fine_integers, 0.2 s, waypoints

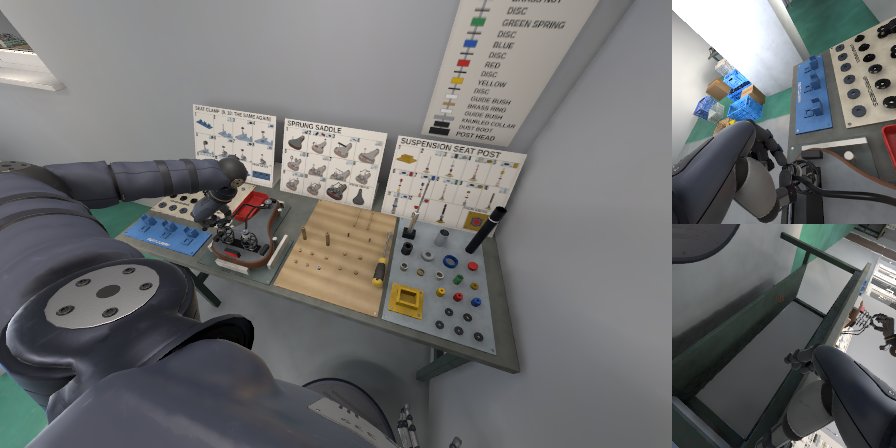R 230 -164 702, 95 -2 -30, -5 98 -22, 96, tips 15 -12 123, 21 106 124, 4 106 125, -13 107 122, -28 104 102. L 318 590 924, 1 1 -100, 64 -76 0, 0, tips 18 -35 107, 18 -56 109, 6 -44 74, -10 -40 66, -21 -39 60. Head 32 49. Camera 118 41 1448, 56 35 -75, 52 -85 0
22965,-16365,70219,-1948,18673,-1725,9600,1499,-1207,12306,2110,10567,12423,397,10635,12532,-1253,10672,12161,-2814,10439,10221,31779,59013,92410,-29443,-10752,-163,0,1751,-3473,10710,1848,-5574,10864,638,-4361,7389,-1032,-3964,6606,-2132,-3918,5954,5508,8494

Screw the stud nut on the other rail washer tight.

22940,-16351,70219,-1946,18664,-1726,9600,1492,-1200,12307,2112,10562,12425,393,10631,12533,-1256,10666,12164,-2815,10434,10224,31764,59139,92285,-31022,-4710,-43,0,1753,-3742,10450,1942,-5230,10557,638,-4361,7139,-1032,-4014,6356,-2132,-3918,5754,5512,8495
